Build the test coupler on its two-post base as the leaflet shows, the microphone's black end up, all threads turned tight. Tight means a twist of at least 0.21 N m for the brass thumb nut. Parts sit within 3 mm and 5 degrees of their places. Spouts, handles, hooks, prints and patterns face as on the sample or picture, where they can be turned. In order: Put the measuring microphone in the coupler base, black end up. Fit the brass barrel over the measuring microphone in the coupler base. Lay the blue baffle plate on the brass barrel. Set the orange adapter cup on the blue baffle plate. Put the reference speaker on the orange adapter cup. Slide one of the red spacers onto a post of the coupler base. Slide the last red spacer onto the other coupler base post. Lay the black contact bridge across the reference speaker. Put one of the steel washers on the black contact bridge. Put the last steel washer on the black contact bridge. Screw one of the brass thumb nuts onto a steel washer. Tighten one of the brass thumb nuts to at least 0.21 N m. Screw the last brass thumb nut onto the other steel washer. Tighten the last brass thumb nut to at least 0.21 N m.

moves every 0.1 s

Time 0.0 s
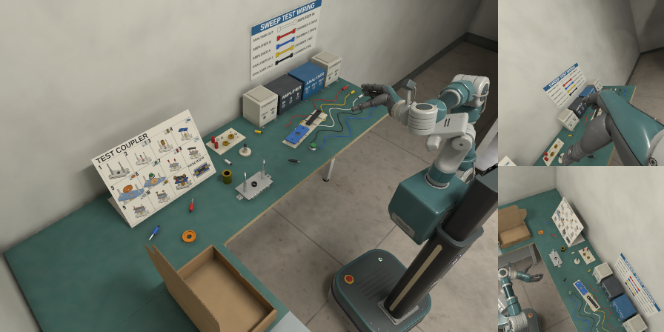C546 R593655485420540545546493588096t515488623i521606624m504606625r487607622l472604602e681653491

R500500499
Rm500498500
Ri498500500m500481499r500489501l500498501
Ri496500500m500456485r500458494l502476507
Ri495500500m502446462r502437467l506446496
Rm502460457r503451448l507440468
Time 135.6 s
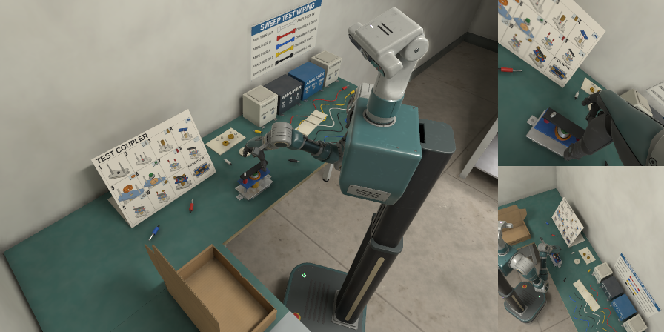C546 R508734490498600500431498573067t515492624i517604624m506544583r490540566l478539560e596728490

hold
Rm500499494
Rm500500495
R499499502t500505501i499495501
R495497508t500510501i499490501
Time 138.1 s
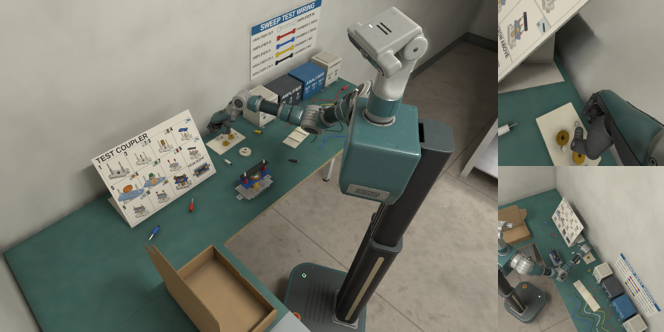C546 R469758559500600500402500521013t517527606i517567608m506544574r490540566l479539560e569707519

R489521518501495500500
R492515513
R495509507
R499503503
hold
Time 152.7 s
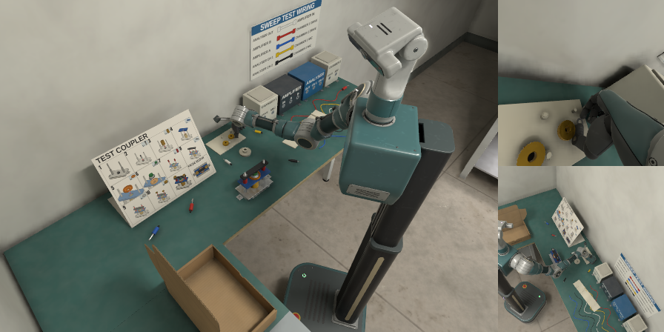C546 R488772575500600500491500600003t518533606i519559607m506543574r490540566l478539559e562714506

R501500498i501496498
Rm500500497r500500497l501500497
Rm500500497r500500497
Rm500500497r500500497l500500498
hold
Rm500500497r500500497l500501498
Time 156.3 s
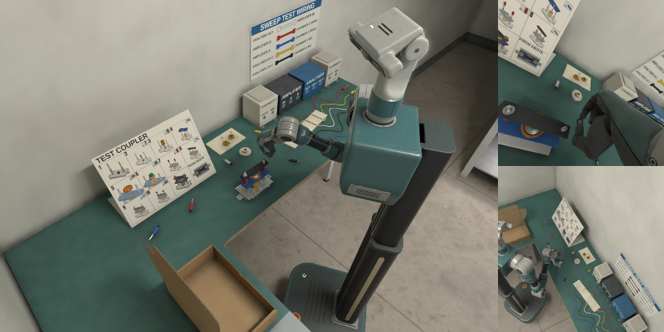C546 R519738505500600501445499584003t518533607i518558608m507544567r490541560l479540554e607728488

R497505481
R497507486
R499508492
R500507496499500500500
R501506498
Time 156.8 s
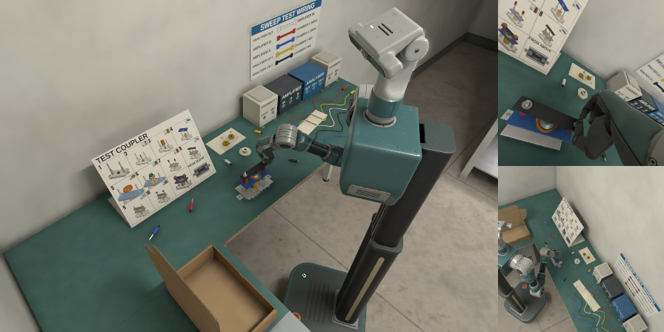C546 R518742500500600500445500584003t518533607i518558608m507544567r490541560l479540554e607729485

R500506499
R500506499
R501506499
R501506499
R501505499
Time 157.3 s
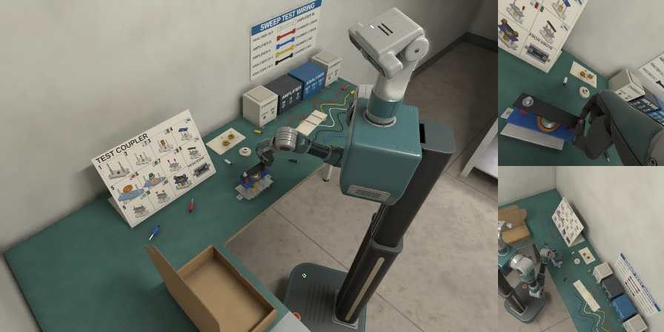C546 R518745500500600500445500584003t518533607i518558608m507544567r490541560l479540554e609728484

R500503499
hold
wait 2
Rt500501499i500499499
Rt500500501i500499500
Rt500499500i500501500
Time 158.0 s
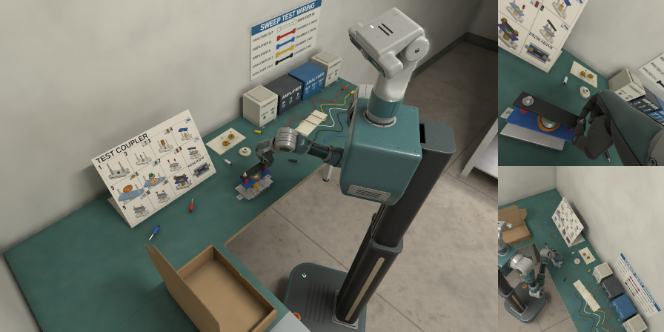C546 R518745500500600500445500584003t518533607i518558608m506544568r490541560l479540554e609728484

Rt500498500i500502500
Rt500497500i500503500
R501500499t500496500i499504500
Rt500493502i499507500m500500502r500500502l500500502
Rt500494501i499507500m500499504r500500503l500499504
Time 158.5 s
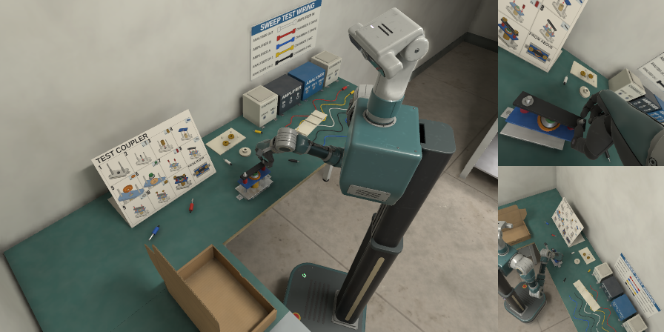C546 R518746500500600500445500584011t518528607i518563607m506544568r490541560l479540554e609728484

Rt499496500i499503500m500499505r500501503l500499504
Rt499500499m500500504r500500502
Rt500503499i500499500r500500502l500500502
hold
Rt500502500m500500501r500500502
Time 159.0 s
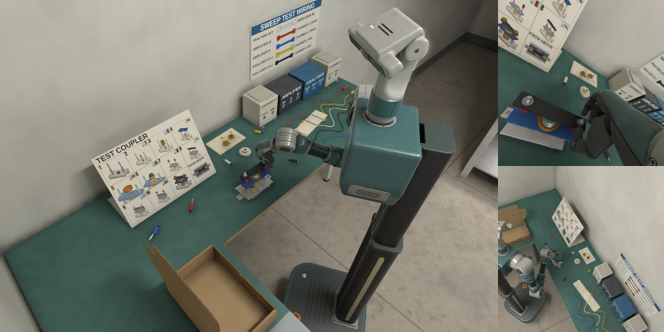C546 R518746500500600500445500584013t517527606i517566607m506544573r490541564l478539559e609728484

Rr500499501
Rr500499501
hold
hold
R500492499e497499505
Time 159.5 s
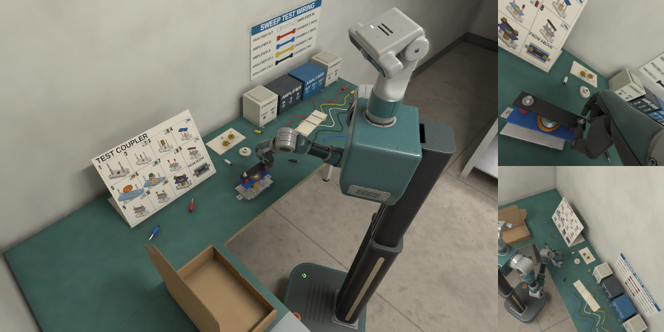C546 R518745500500600500445500584012t517528607i517566607m506543574r490540566l478539559e609728484

R500483499
R500475499
R501471498
R501473498
R500479498
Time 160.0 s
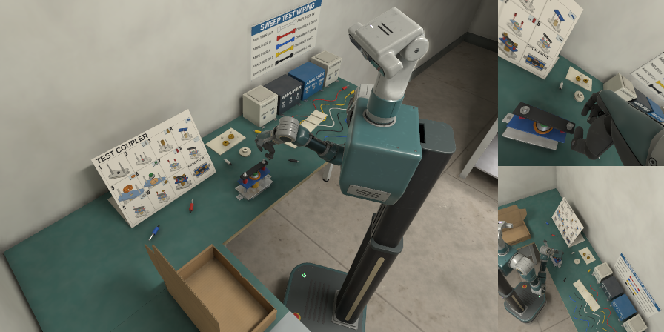C546 R518733500500600500446500584012t517528607i517566607m507543574r490540566l478539559e603729486

R500488499
hold
R501499499
hold
Ri500500501
Rt501497504i500504506m499500504
Rt501487513i500516515m499501519
